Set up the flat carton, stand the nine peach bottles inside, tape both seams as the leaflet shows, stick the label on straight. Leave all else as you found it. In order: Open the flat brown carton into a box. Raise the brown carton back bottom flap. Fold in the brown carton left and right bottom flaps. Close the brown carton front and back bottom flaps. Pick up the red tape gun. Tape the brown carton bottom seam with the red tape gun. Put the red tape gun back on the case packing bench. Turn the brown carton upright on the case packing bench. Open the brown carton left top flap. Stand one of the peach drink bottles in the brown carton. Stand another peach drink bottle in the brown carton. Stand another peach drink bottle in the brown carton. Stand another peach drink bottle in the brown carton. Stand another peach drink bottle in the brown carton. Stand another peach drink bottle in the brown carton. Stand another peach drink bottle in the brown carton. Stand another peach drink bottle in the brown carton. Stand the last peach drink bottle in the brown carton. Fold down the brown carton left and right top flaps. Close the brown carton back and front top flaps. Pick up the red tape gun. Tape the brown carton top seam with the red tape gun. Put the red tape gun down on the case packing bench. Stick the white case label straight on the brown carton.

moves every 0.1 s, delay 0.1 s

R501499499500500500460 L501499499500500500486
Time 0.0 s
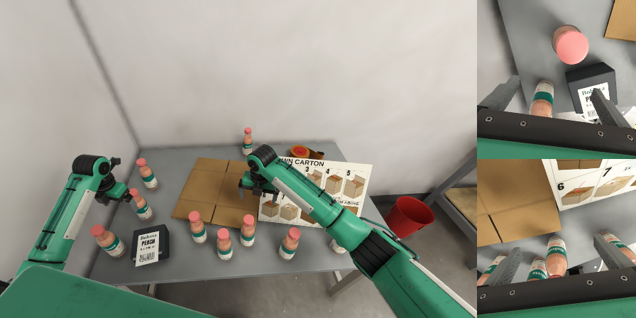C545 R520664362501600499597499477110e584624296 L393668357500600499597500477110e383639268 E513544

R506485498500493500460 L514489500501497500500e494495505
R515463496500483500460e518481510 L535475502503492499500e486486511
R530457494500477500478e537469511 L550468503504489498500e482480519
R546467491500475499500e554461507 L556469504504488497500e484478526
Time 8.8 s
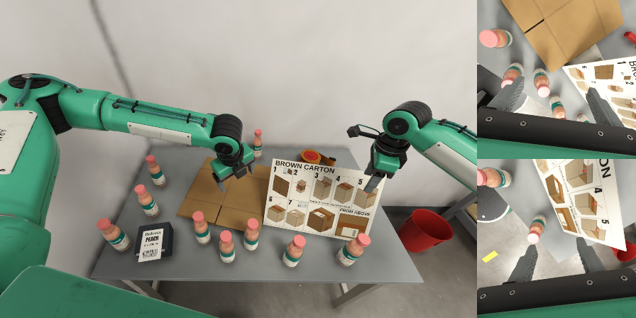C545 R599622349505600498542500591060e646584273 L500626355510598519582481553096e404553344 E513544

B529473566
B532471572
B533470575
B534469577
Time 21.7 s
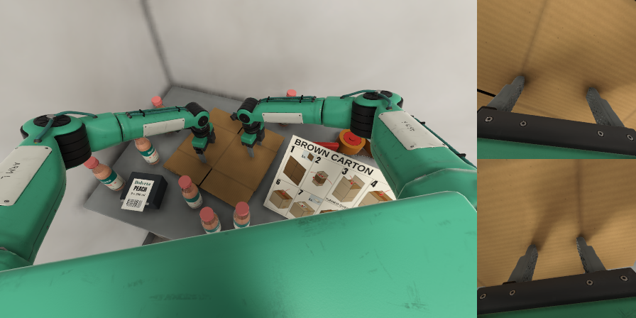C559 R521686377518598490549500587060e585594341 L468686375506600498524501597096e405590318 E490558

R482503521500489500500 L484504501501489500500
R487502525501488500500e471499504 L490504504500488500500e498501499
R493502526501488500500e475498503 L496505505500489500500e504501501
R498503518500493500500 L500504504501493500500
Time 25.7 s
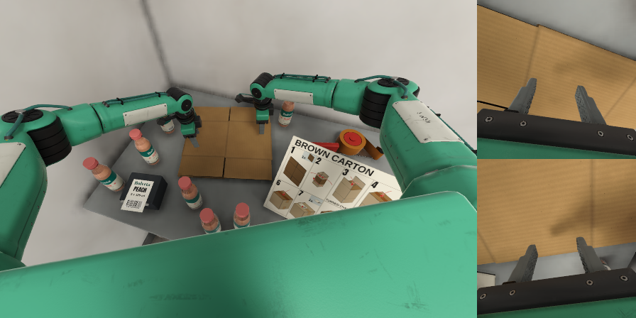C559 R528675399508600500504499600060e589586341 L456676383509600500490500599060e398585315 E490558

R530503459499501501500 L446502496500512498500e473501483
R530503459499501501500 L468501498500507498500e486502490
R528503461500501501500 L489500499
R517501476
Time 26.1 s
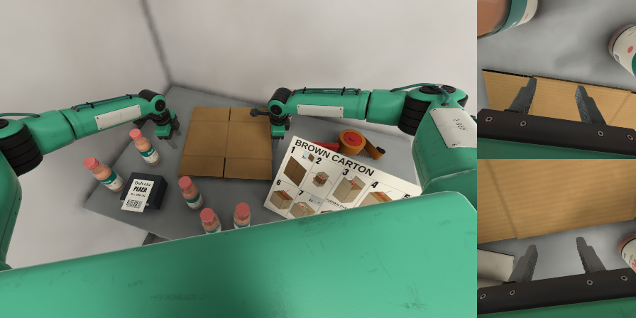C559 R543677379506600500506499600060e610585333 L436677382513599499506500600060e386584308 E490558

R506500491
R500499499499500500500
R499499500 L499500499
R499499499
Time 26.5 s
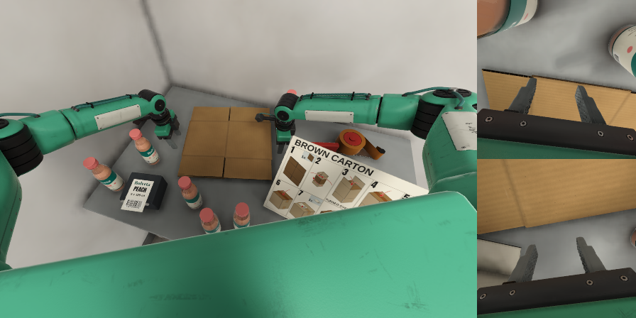C559 R545677375505600500506500600060e615585330 L435677382512599499506500600060e385584308 E490558

hold
R500500499
R500501499
hold
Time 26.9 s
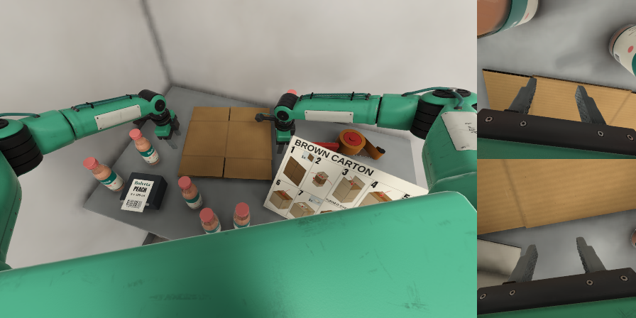C559 R545677375505600500506500600060e615585330 L435677382512599499506500600060e385584309 E490558

hold
hold
R498507502e492502504 L497513500
R496515505500499500500 L495527502
R496517503 L496527501500499500500
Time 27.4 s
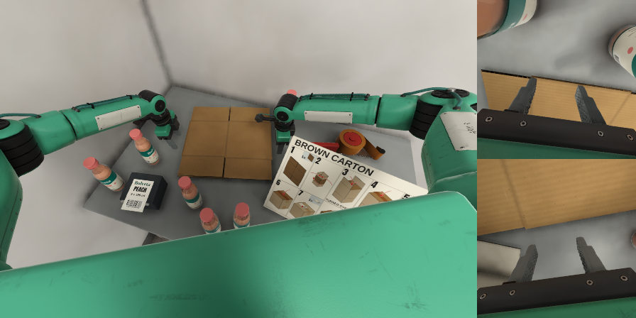C559 R545679376505600500506500600060e614585331 L435680382512599499506500600060e386586309 E490558

R499513500 L499518500
R500508499 L500511498
R500504498 L500508498
R500502499
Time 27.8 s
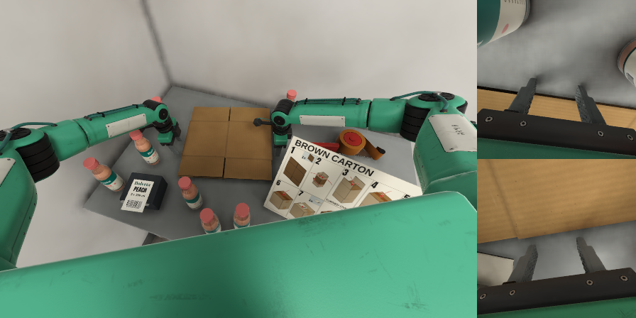C559 R544685377506600500505500600060e611589331 L434689382512599499505500600060e390591308 E490558

L500501499
hold
hold
hold
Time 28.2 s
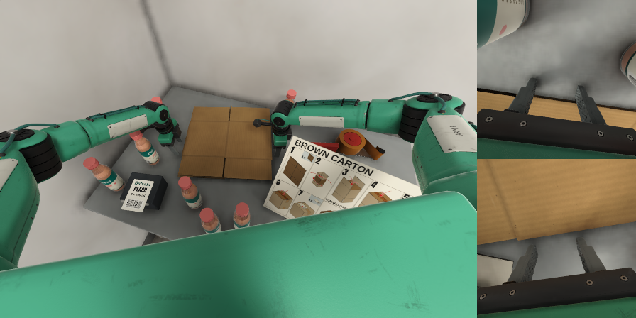C559 R544686377505600500505500600060e611589331 L434690382512599499505500600060e390592309 E490558

hold
R499498500
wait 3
R500505499 L501501499
R499510499 L502501499
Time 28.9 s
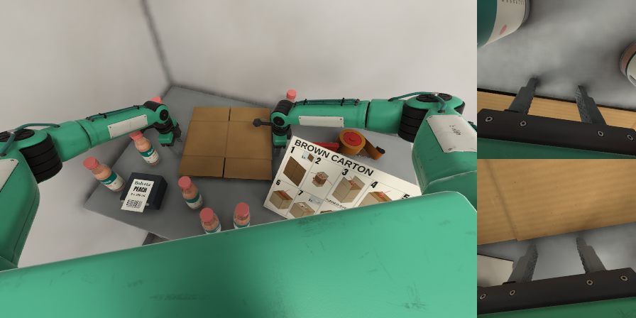C559 R544686377505600500505500600060e611589331 L434690382512599499505500600060e390592309 E490558

R496508499 L505501499
R493503499 L508501499
R492500500 L511501498
R492499500 L512502498
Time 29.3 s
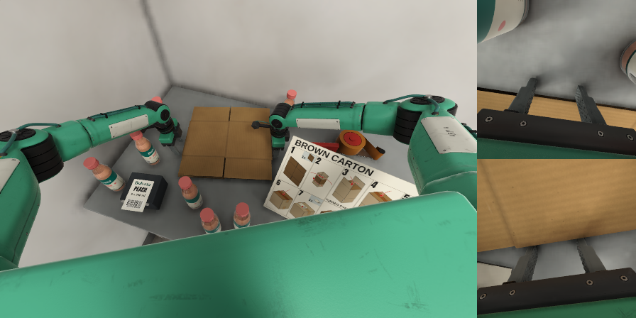C559 R542689377505600500505500600060e609591332 L435690383512599499506500600060e391592309 E490558

R495499499 L510502498
R497499499
R496499499
hold
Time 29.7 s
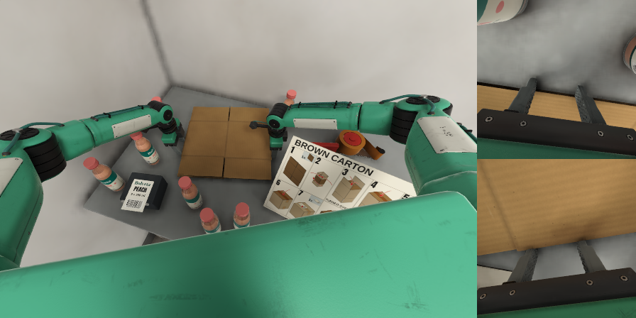C559 R541690377506600500506500600060e607592332 L437690383511599499505500600060e392592310 E490558

hold
R495498499500500502500 L506501497
R494497499 L507500497500501497500
R493489499 L507499498
R491481499500499502500 L509499498500500496500
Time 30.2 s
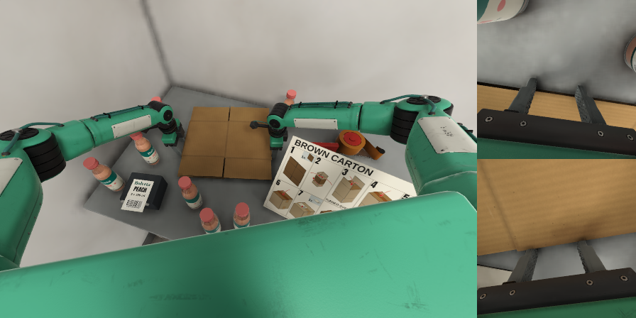C559 R541689377506600500506500600060e607591332 L437690382511599499505500600060e392592310 E490558

R488484499500499503500 L512499498
R485491499500500504500 L516499497500501496500
R482495499 L519499497
R480496500e490500506 L521499497
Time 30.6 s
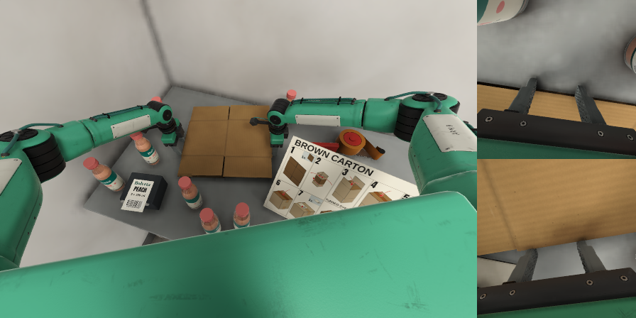C559 R541685377506600500506500600060e609589332 L437690382512599499505500600060e391593309 E490558

R480495499500499503500 L521499497500501497500e509501505
R480492499500500502500 L521499497500501497500
R481484498500500501500 L520499497500501495500
R482476498500500500500 L518499497500501493500
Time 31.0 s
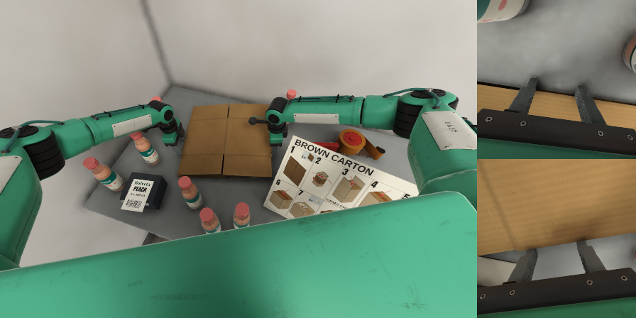C559 R540683378509600499506500600060e607588334 L437690382509600499505500600060e392591310 E490558

R483470498500500498500 L516499498500501491500
R485469499500500498500 L513499498
R488480499500499500500 L512499498500501493500
R491492499
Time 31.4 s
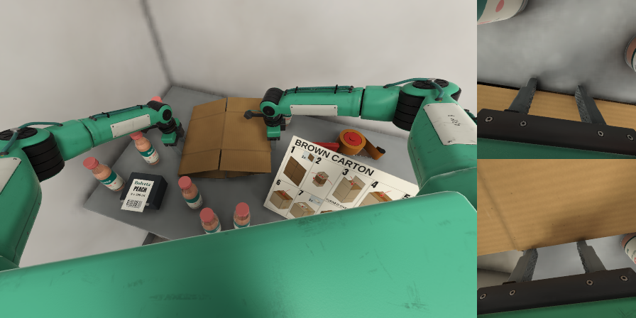C559 R539672377516599499506500600060e606583336 L437690382513599499505500600060e392592309 E490558

hold
hold
R489490498500500498500 L505499498501500498500
R484481499500500495500 L501499499
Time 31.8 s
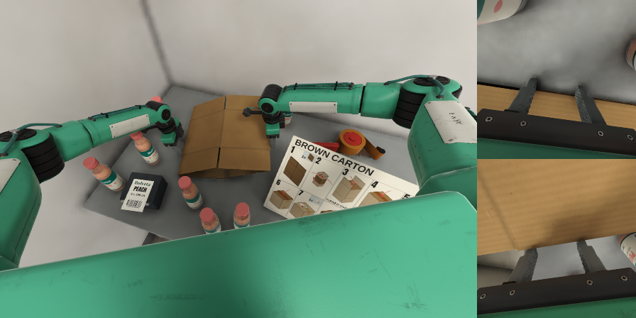C559 R538670378517599499506500600060e605582337 L438690382515599499505500600060e391592309 E490558

R480477500500499496500 L500498499500501498500
R480477499e484490509 L501497499
R479477499500500500500 L503495499
R479478499500500500500 L505494499501500497500
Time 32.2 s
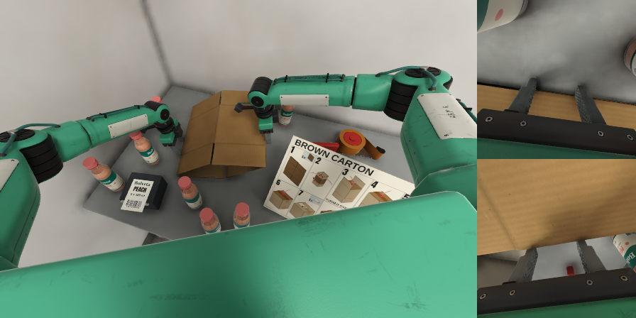C559 R532662378524597498506500600060e599578340 L436690382515599499505501600060e391592309 E490558

R487480499500499499500 L511493499501500495500
R495483499500499497500 L516494498500500494500
R499486498500500496500 L519494499500501495500
R499486499500500496500 L521494499500501495500
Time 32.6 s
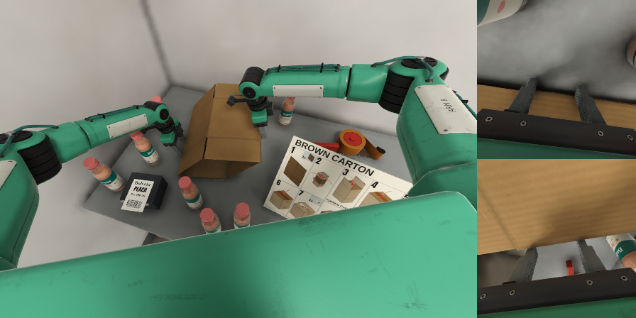C559 R528654378528596498505500600060e595575343 L439689382519598499505500600060e390593308 E490558

R499487499500499497500 L522495498500500494500
R499488498500499496500 L521495498500500493500
R501490498500500494500 L522495498500500492500e507505502
R503492498500500493500 L523495498500500491500
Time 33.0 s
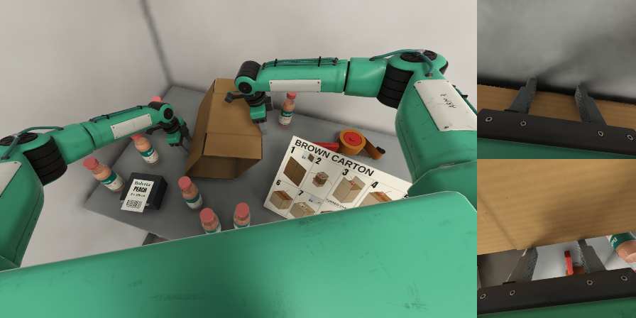C559 R528649378533594498505500600061e592572344 L446688381525597498505500600060e392595308 E490558

R504493498500500493500 L523495499500501491500
R504493498499500492500 L524496499500501490500
R504494499499500492500 L524497498500500490500
R504495499500499492500e487495504 L524497498500500490500
